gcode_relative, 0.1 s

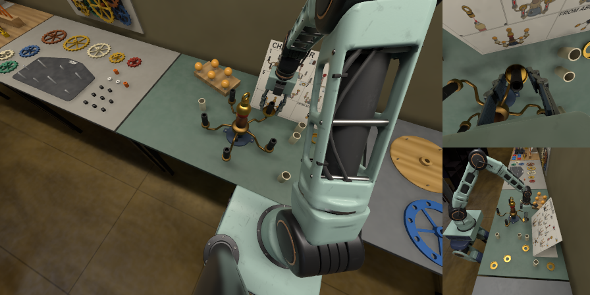R 499 160 106, -1 0 -100, 6 -100 0, 56. Base. Camera -23 161 683, 40 18 -90, 42 -91 0

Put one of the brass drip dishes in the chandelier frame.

G91 G1 X0.1 Y-0.1 Z-0.6 A0.0 B0.0 C0.0 S50.5
